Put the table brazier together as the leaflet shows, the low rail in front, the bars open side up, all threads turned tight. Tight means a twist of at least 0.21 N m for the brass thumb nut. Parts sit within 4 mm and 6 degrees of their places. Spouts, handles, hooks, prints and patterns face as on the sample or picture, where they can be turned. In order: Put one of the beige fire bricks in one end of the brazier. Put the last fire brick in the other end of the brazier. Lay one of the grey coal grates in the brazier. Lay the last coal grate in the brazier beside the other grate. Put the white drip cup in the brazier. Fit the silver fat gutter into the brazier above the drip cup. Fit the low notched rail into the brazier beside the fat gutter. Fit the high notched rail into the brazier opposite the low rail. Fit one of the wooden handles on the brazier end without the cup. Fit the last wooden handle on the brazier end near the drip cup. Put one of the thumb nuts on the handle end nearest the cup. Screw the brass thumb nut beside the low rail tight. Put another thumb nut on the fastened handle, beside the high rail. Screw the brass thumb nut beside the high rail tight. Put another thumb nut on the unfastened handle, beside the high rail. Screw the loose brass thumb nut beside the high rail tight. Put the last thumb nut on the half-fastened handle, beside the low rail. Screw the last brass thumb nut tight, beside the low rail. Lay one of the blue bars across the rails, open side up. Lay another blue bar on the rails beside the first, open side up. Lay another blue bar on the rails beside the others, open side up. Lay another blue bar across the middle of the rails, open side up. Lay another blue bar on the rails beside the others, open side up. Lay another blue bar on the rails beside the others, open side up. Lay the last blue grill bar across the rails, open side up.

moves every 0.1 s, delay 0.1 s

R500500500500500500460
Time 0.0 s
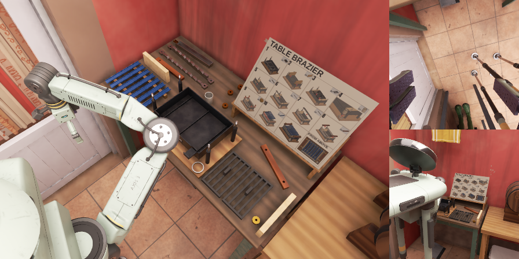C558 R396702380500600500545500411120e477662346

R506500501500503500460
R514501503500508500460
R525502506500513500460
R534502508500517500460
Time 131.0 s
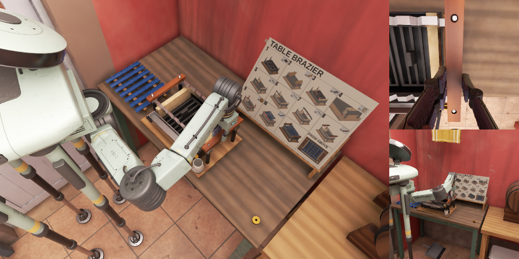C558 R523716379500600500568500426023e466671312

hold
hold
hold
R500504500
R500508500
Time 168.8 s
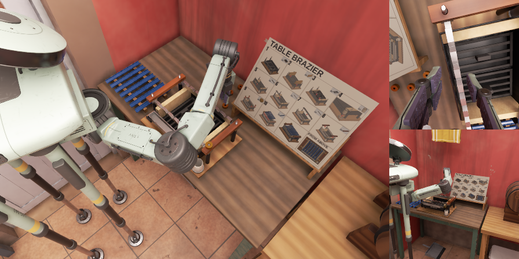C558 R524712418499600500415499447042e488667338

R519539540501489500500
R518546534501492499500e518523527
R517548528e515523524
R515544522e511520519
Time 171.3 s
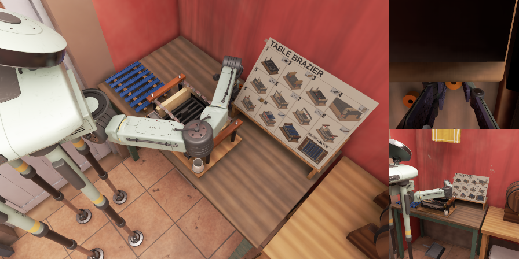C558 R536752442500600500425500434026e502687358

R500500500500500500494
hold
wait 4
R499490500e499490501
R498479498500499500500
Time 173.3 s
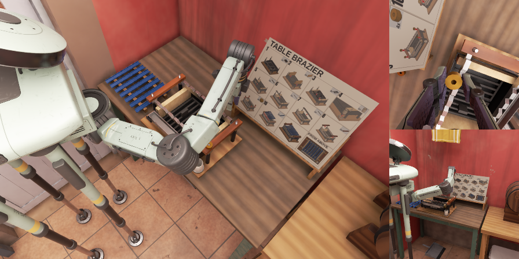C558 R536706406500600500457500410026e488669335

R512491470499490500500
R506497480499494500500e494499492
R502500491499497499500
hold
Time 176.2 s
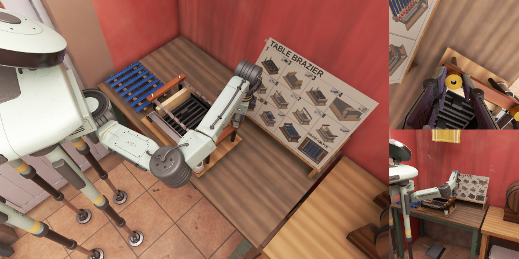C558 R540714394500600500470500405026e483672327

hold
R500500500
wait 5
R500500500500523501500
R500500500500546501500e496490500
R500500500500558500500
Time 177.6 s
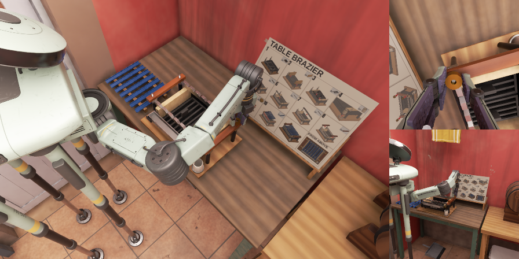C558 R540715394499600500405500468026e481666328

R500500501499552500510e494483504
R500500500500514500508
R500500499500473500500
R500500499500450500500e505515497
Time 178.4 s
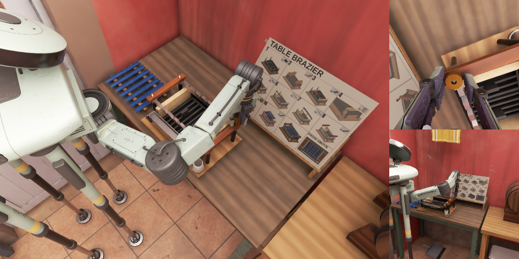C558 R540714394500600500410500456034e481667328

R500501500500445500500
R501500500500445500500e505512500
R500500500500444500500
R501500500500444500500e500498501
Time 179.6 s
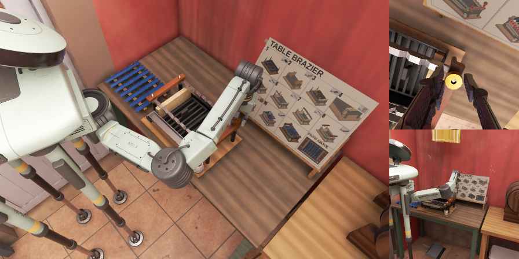C558 R540715395500600500595500468034e484675327

R499500500500445500500
R500500501500445500500e499498500
R500501501500445500500e498495500
R500499500500445500500
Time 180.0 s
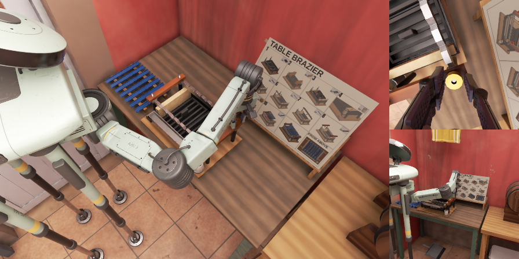C558 R540715395500600500590500544034e484674328

R500500500500444500500e500502499
R500501500500445500500e498496499
R499500500500449500500e499499499
R499500500500466500500
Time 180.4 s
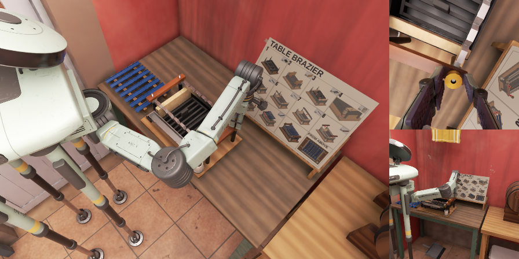C558 R540715395500600500534500594034e484673328

R500500500500486500500
hold
hold
R501500500500523500488e497492500
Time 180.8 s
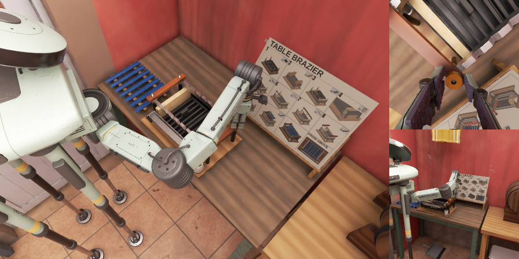C558 R540715395500600500504500600034e484675327

R501500500500546500500
R500500500500559500500e495487500
R500500500500559500500e494486500
R501500500500559500500
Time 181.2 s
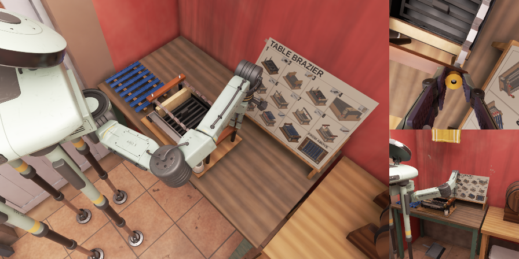C558 R540715395500600500553500585026e483671328

R501500500500559500500e494484502
R501500500500560500495
R501500500500558499500e498494501
R501500500500559499500
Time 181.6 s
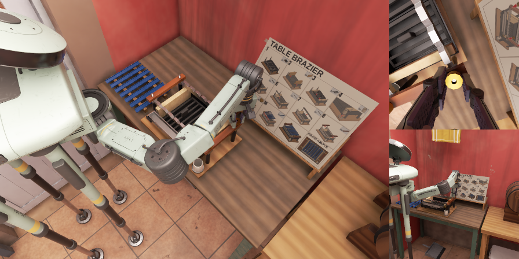C558 R540715395499600500598501518026e480665328

R501500500500559500500e500501499
R501500500500561500500e500500500
R501500500500560499500
R501500500500560499500e500501499
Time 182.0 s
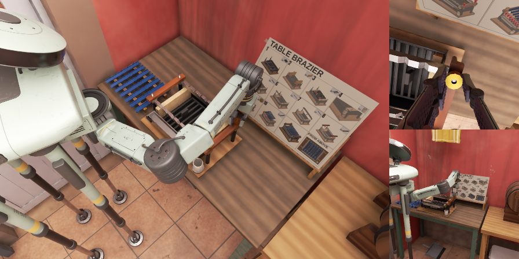C558 R540715395499600500580501440025e480665328

R501500499500560500500
R501500499500559500500e501502500
R501500499499560500500e500501500
R501500499499559500500
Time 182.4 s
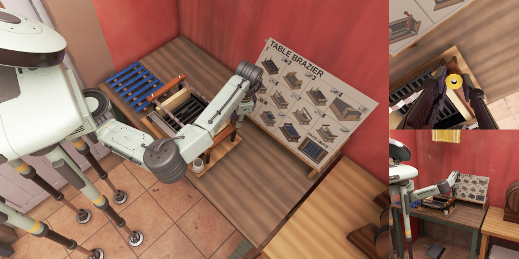C558 R540715395499600500508500400025e480664328

R500500499499559500500e500500500
R500500499499559499500
R500500499499558500500e501504499
R500500499500545500500
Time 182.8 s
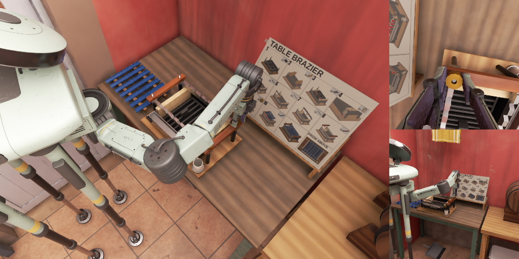C558 R540715395500600500432500427025e480664328

R500500499500529500500
R500500499500521500500
R500500499499520500500
R500500499499520500500
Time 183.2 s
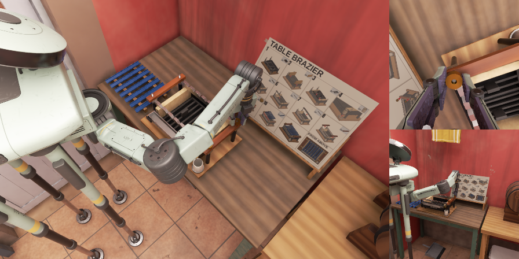C558 R540715395500600501405500468025e480664328

R500500499500522500500
R500500499500535500500e502505499
R500500499500542500510
R500500499500512500508
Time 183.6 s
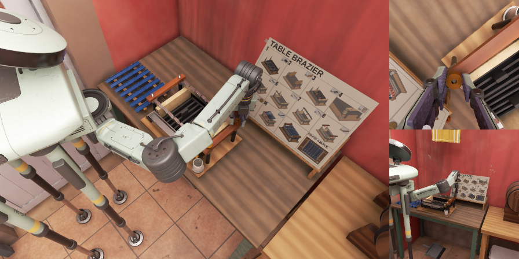C558 R540715395500600500400500503025e480664328

R500500499499470500500
R500500501500446500500e507515499
R500501501500440500500
R500500500500440500500e505514499
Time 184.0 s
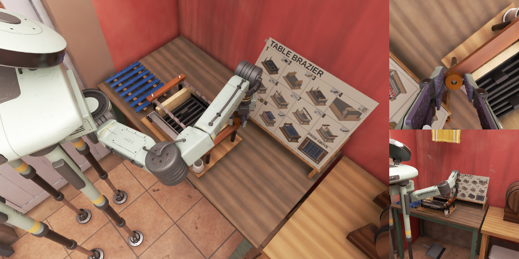C558 R540715394500600500401500484034e481668327

R500500500500441500500
R500500500500440500500e505514500
R500501500499441500500e504508501
R500500500499440500500e500497501
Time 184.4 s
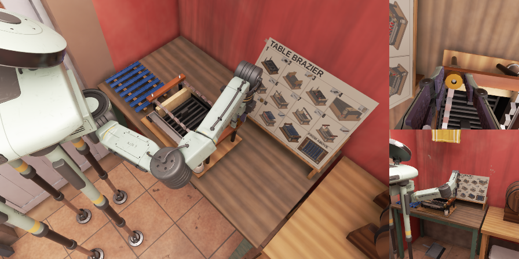C558 R540715395500600501446500416034e483674327

R500500500500440500500e500498501
R500500499500441500500e500503499
R501500500500441500500e499498500
R501500500500441500500e500498501
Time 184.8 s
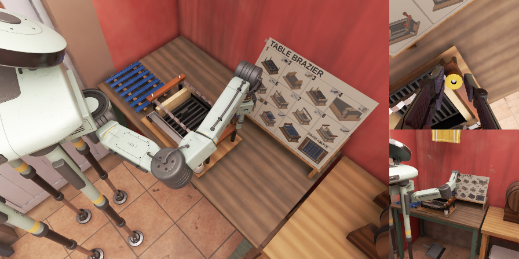C558 R540715394500600500527500404034e484675327

R500500500500441500500e501501501
R500500501500441500500e499497500
R500500501500441500500
R500499500500440500500e501502500
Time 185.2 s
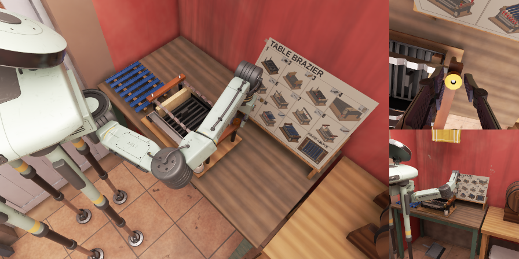C558 R540715394500600500584500446034e483674327

R500500500500440500500e499497500
R500500500500441500500e499497500
R499500501500441500500e502506500
R500500501500441500500e500500500
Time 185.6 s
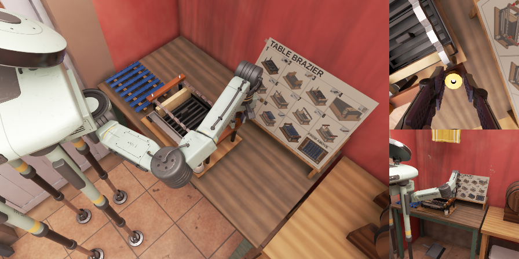C558 R540715395500600500593500536034e483673327

R500501500500440500500e499497500
R500500499500441500500
R500500500500445500500e499498500
R500500500500464500500e496490500
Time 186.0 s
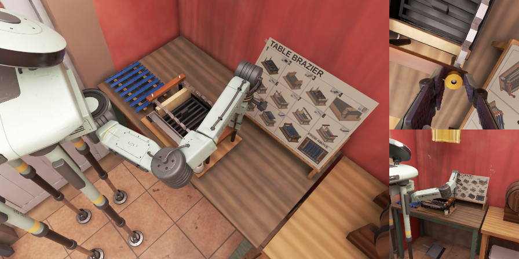C558 R540715395500600500535500594034e484675327

R499499500500485500500
hold
hold
R501500500500524500488
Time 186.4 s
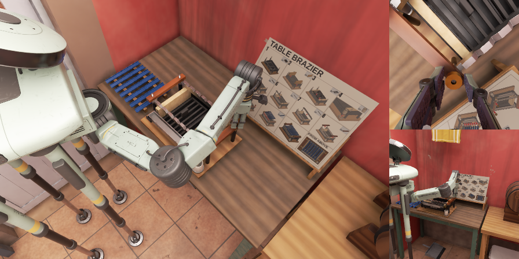C558 R540715395500600500504500600034e483672327

R501500500500547500500e496488501
R501500500500558500500
R500500499500559500500e494484501
R500500500500559500500e494483502
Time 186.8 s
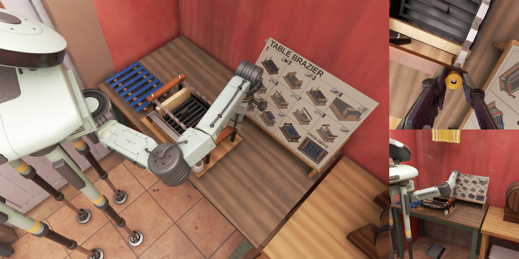C558 R540715395499600500553500585027e482669328

R501500500500559500500e497491501
R501500500500559500495
R500500499499558500500
R500500499499559500500e500501500
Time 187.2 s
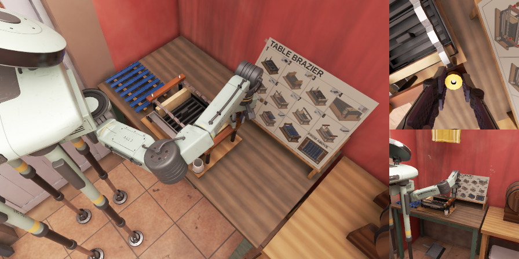C558 R540715395500600500598500518026e480665328

R500500499500560500500
R500500499500560500500e501503500
R500500500500558500500e501501500
R500500500500545500500
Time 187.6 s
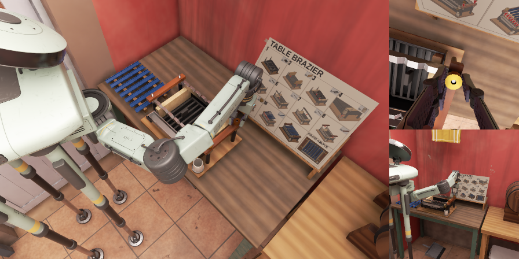C558 R540715395500600500580500440026e480665328

R500500500500529500500
R500500500500521500500
R500500500500520500500e501501501
R500500500500520500500e503508499
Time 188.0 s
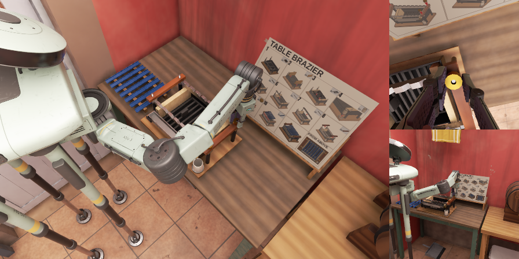C558 R540715394500600500541500409026e480664328

R500500500500522500500
R500500500500535500500
R500500500500549500500e500498501
R500500500500558500500
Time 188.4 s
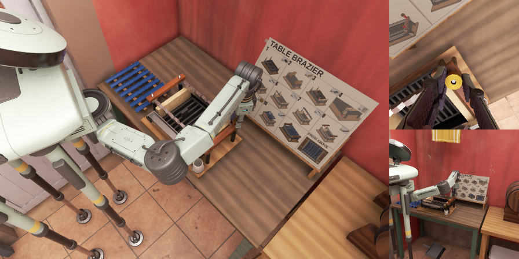C558 R540715394500600500515500401026e480665328

R500500500500560500500
R500500500500560500500e500500500
R500500500500560500500
R500500500500560500500e502504500
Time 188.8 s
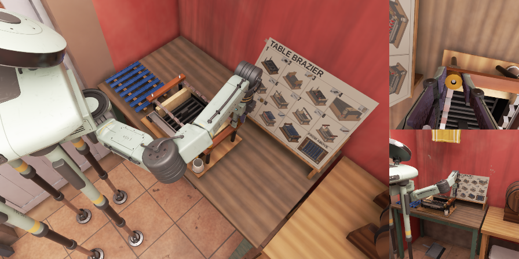C558 R540715394500600500432500427026e480664328

R500500500500560500500
R500500500500559500500
R500500500500552500510
R501500500500513500508
